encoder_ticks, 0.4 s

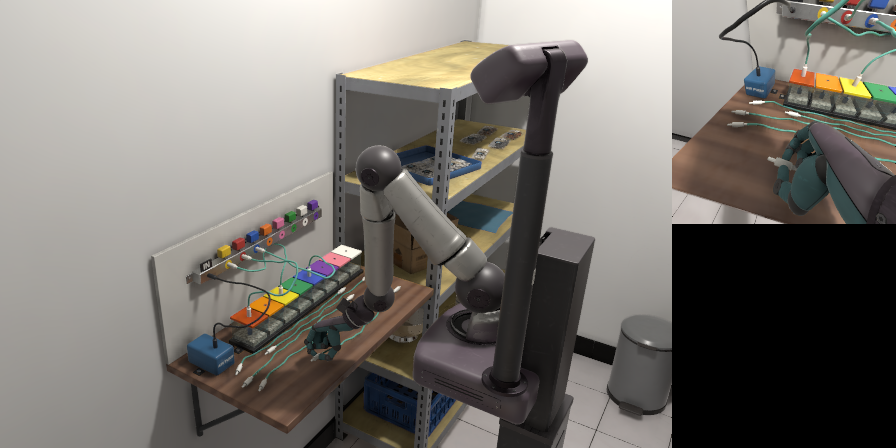R joints -14 45 -10 135 -27 -46 54, 428 124 899, 2 49 -87, 99 -10 -4, 0, tips 17 35 106, 19 56 107, 6 45 63, -10 42 56, -22 41 51. Torso joints 760. Base. Camera -328 1153 1854, 51 -76 -41, -83 -56 0
1883,2555,1937,3584,1738,1523,2657,0,17,35,106,19,56,107,6,45,63,-10,42,56,-22,41,51,760,0,0,2048

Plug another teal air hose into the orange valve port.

1906,2256,2001,3590,1789,1881,2860,1,19,44,101,21,47,102,6,45,63,-10,43,55,-21,41,50,760,0,0,2048
